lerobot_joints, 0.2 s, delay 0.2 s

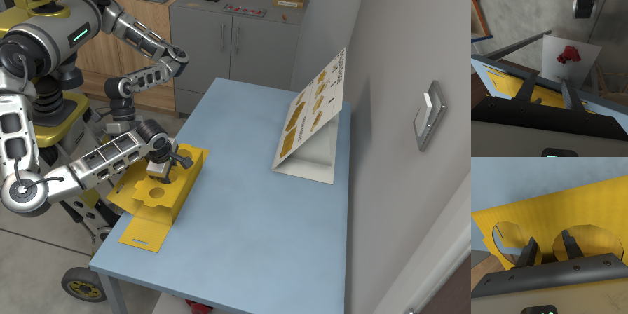R joints 33 49 -46 114 -113 82 55, 387 -160 823, 7 34 -94, -8 -94 -34, 48. L joints 59 3 -92 114 43 -83 97, 264 -134 841, 19 -36 -91, 24 92 -31, 50. Torso joints 395. Base. Camera 637 -871 1537, -7 76 -65, 99 14 6
{"right_j1.pos": 33.4, "right_j2.pos": 48.6, "right_j3.pos": -46.4, "right_j4.pos": 114.3, "right_j5.pos": -112.5, "right_j6.pos": 81.7, "right_j7.pos": 54.6, "right_grip.pos": 44, "left_j1.pos": 59.1, "left_j2.pos": 2.5, "left_j3.pos": -92.1, "left_j4.pos": 114.0, "left_j5.pos": 42.6, "left_j6.pos": -82.7, "left_j7.pos": 97.3, "left_grip.pos": 46, "t1.pos": 394.9, "forward.pos": 0.0, "left.pos": 0.0, "turn_left.pos": 0.0}

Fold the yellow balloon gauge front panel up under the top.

{"right_j1.pos": 32.1, "right_j2.pos": 48.5, "right_j3.pos": -46.7, "right_j4.pos": 112.9, "right_j5.pos": -112.7, "right_j6.pos": 79.8, "right_j7.pos": 53.1, "right_grip.pos": 45, "left_j1.pos": 61.8, "left_j2.pos": -0.6, "left_j3.pos": -95.2, "left_j4.pos": 113.7, "left_j5.pos": 28.8, "left_j6.pos": -88.6, "left_j7.pos": 105.2, "left_grip.pos": 46, "t1.pos": 394.3, "forward.pos": -0.1, "left.pos": 0.0, "turn_left.pos": 0.0}
